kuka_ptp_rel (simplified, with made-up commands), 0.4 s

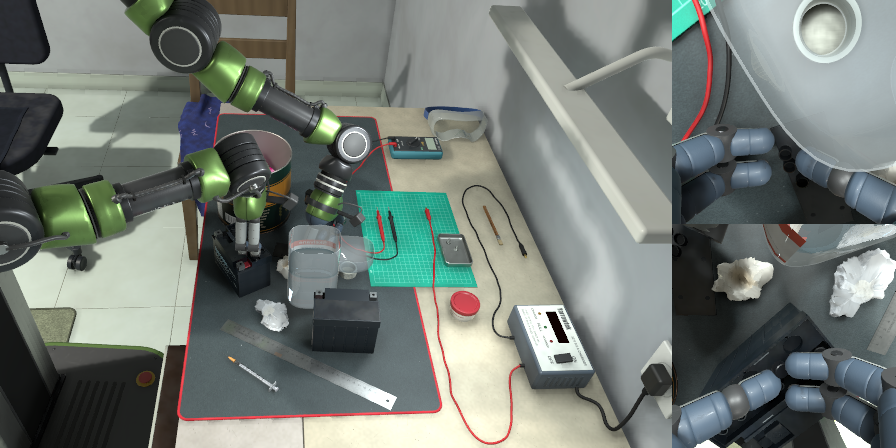R joints -34 8 84 28 -71 120, 451 64 85, 2 -10 -100, -3 -100 10, 2, tips 0 -11 130, 12 10 131, -12 8 130. L joints -2 35 28 33 -87 50, 584 144 14, 0 0 -100, -54 -84 0, 14, tips 0 16 130, 12 -15 131, -12 -15 130. Torso joints 724. Base. Camera 555 -709 862, 5 74 -67, 100 0 7

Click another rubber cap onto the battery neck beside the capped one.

R: GRIP(0.5)
L: PTP_REL {A1 0.00, A2 0.08, A3 -0.16, A4 0.00, A5 0.06, A6 -0.04}
